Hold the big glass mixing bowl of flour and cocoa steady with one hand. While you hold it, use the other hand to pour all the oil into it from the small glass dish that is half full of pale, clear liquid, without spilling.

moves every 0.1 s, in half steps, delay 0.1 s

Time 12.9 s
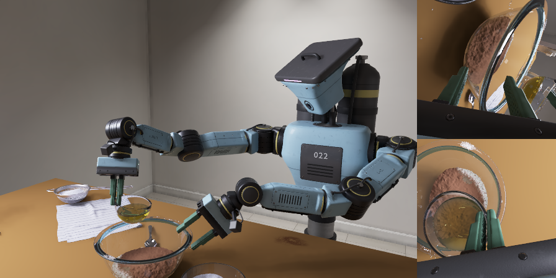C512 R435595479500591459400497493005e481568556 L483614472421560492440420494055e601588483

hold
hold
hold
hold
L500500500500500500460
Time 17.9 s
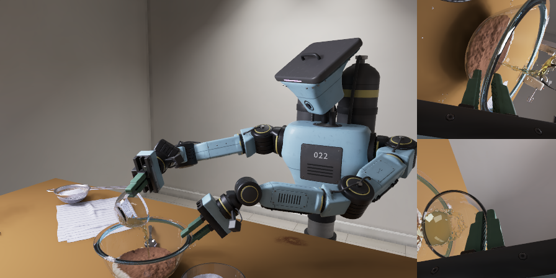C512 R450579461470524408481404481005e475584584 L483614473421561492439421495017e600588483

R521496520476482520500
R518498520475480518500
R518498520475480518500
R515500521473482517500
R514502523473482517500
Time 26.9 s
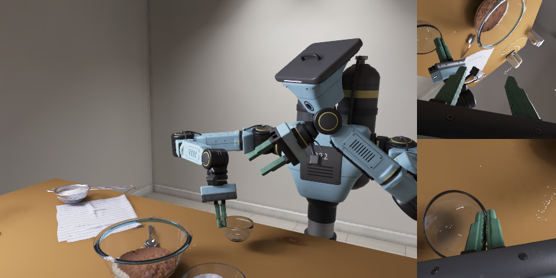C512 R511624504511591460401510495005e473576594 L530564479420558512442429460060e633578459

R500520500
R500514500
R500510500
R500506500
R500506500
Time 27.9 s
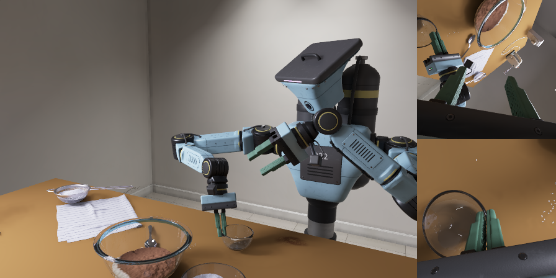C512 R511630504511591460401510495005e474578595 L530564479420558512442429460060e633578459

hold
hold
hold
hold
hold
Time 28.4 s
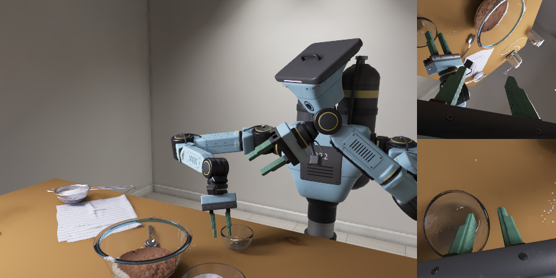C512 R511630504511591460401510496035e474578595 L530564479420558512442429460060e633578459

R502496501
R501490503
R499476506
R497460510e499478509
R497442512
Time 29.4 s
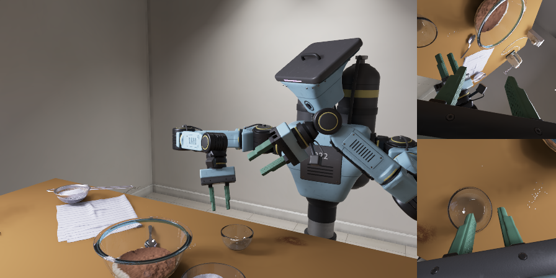C512 R510608510511591460401510496035e474570600 L530564479420558512442429460060e633578459

R495454511
R498470508
R499484502
R500494500
hold
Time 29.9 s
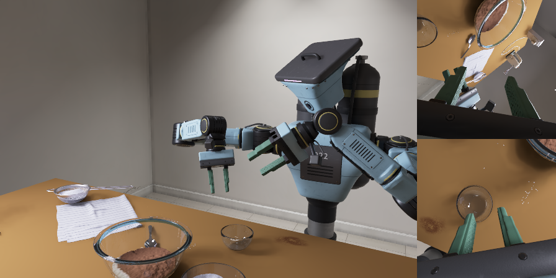C512 R509597513511591460401510496035e474567601 L531564479420558512442429460060e633578459

hold
hold
hold
hold
hold
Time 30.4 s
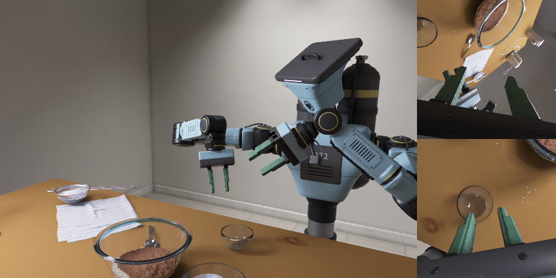C512 R509596513511591460401510496035e474567601 L530564479420558512442429460060e633578459

hold
hold
hold
hold
hold
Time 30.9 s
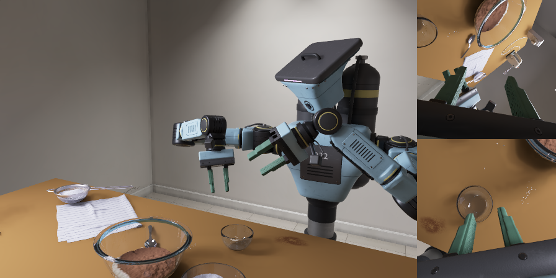C512 R509596513511591460401510496035e474567601 L530564479420558512442429460060e633578459

hold
hold
hold
hold
hold
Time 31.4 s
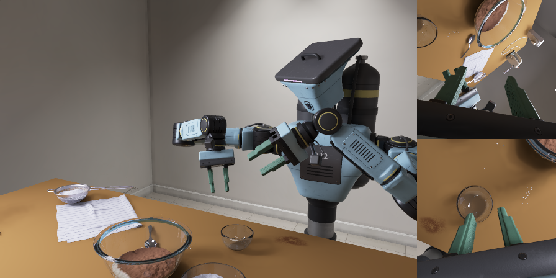C512 R509596513511591460401510496035e474567601 L530564479420558512442429460060e633578459

done
